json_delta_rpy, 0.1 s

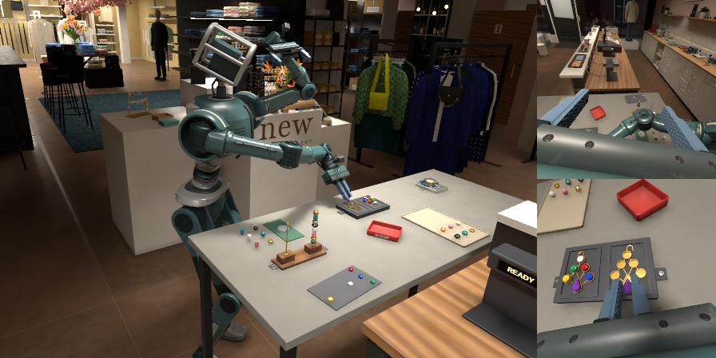R 547 69 52, 60 -37 -71, -53 -85 -1, 15. L 291 91 565, 61 -74 -29, -79 -60 -13, 110. Base. Camera 628 -1444 697, -25 90 -37, 96 28 3

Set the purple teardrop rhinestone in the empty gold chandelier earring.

{"right": {"position": {"x": 5.1, "y": -2.1, "z": -2.1}, "grip": 0.11}}
